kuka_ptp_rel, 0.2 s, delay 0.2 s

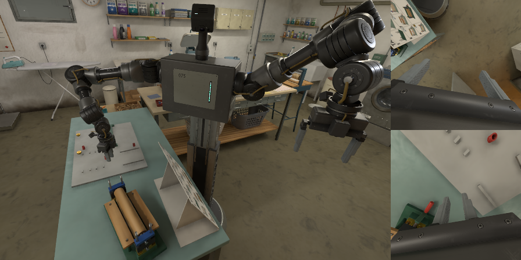R joints 79 69 -117 124 -59 -23 32, 319 -418 957, 0 1 -100, -96 -30 0, 27. L joints -16 136 18 105 -71 40 126, 427 485 1357, 0 0 -100, 0 100 0, 110. Torso joints 917. Base. Camera 946 292 1668, -81 -28 -52, -35 94 5

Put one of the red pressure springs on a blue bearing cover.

R: PTP_REL {A1 -4.93, A2 4.54, A3 -1.12, A4 -5.02, A5 8.21, A6 1.84, A7 -6.58}
L: PTP_REL {A1 -0.07, A2 0.01, A3 -0.01, A4 -0.09, A5 0.02, A6 0.01, A7 -0.05}
